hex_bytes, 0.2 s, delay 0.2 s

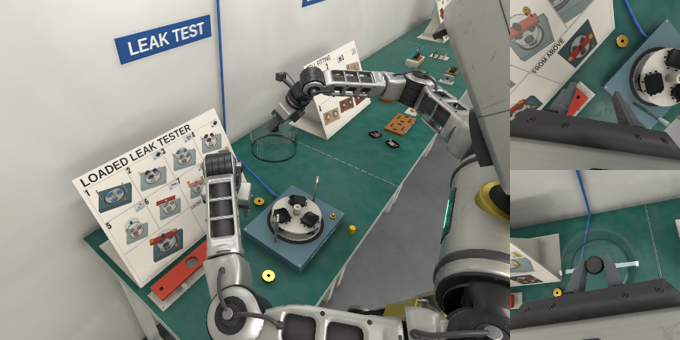R 69 528 864, -43 85 31, 58 -1 81, 29. L -52 599 556, 6 95 32, 99 -1 -16, 66. Base. Camera 708, 1 64 77, 100 -1 0

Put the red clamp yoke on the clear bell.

7586876AC8B67F76F9FED59773B7B3738850A28667800800800
